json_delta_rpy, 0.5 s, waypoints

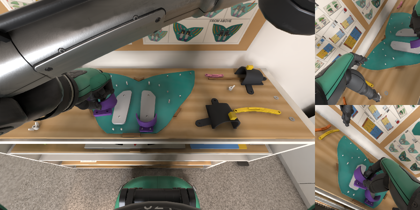R 344 151 152, 11 0 -99, 99 -1 11, 0, tips 14 40 124, 24 52 126, 6 55 125, -10 43 56, -22 42 51. L 428 346 192, 0 1 -100, -85 53 0, 96, tips 15 12 123, 21 -106 124, 4 -106 125, -13 -107 122, -28 -104 102. Base. Head 0 43. Camera 169 -3 392, 58 0 -82, 0 -100 0

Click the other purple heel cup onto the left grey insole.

{"right": {"position": {"x": 0.6, "y": 2.5, "z": -0.6}, "rotation": {"roll": -0.2, "pitch": 0.0, "yaw": 0.0}, "thumb": {"thumb_x": 9.0, "thumb_y": 43.2, "thumb_z": -28.0}, "index": {"index_x": -6.9, "index_y": -24.3, "index_z": -13.1}, "middle": {"middle_x": -2.0, "middle_y": -22.9, "middle_z": -15.0}, "ring": {"ring_x": -0.1, "ring_y": 0.2, "ring_z": -0.4}, "little": {"little_x": 0.4, "little_y": 0.0, "little_z": 0.1}}, "left": {"position": {"x": 0.5, "y": 2.5, "z": -1.2}, "rotation": {"roll": -0.2, "pitch": 0.0, "yaw": 0.0}}, "base": {"forward": 0.0, "left": -15.3, "turn_left": 0.0}, "head": {"pan": 0.0, "tilt": -0.1}}
